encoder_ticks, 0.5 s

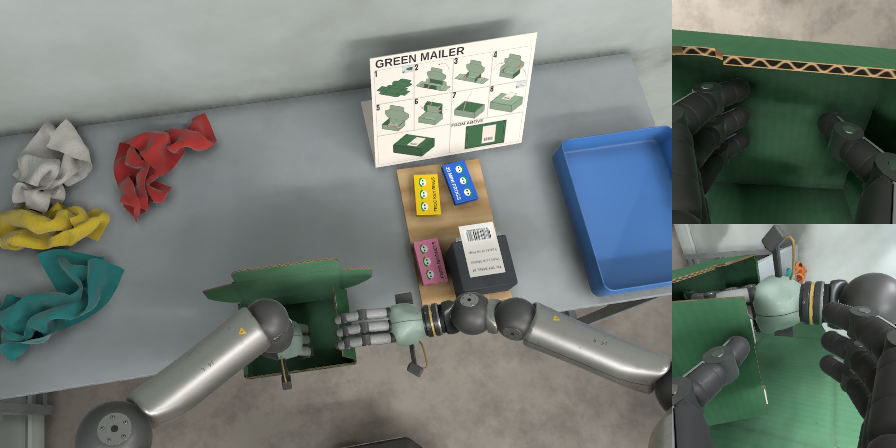R joints 59 45 -83 103 -18 22 55, 499 52 174, 3 97 -25, 1 25 97, 55, tips 0 -36 145, 23 36 147, 0 36 147, -23 36 147. L joints 89 33 -114 95 -66 -3 60, 517 185 20, 0 0 -100, 3 100 0, 52, tips 0 35 145, 23 -34 147, 0 -34 147, -23 -34 147. Torso joints 750. Base. Camera 349 106 1302, 31 -6 -95, -17 -99 0
2714,2560,1099,3226,1846,2300,2671,55,0,-36,145,23,36,147,0,36,147,-23,36,147,3063,2427,753,3134,1302,2016,2733,52,0,35,145,23,-34,147,0,-34,147,-23,-34,147,750,0,0,2048

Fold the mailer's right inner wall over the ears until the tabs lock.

2788,2635,1079,3258,1712,2273,2673,56,0,-38,145,23,36,147,0,36,147,-23,36,147,3051,2420,747,3125,1311,2010,2731,57,0,35,146,23,-39,148,0,-39,147,-23,-39,147,749,0,0,2048
